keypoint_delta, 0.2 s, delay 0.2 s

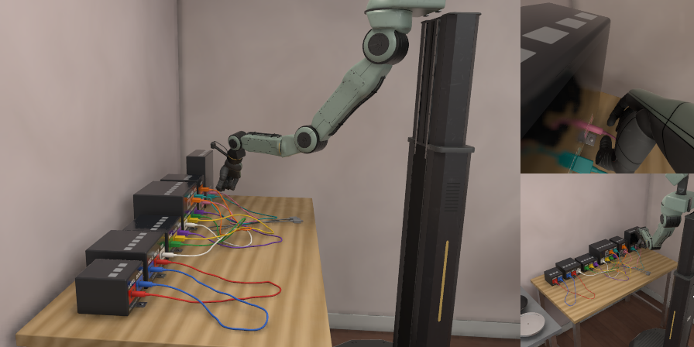R -172 477 1884, -39 90 -21, 16 29 94, 11, tips 22 35 128, 23 78 131, 8 53 89, -13 48 79. Base. Camera 525, 0 20 98, 100 -1 0

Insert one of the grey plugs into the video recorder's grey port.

R541475497499498495500501504t499500500i500500500m500500500r500500499 B500500500
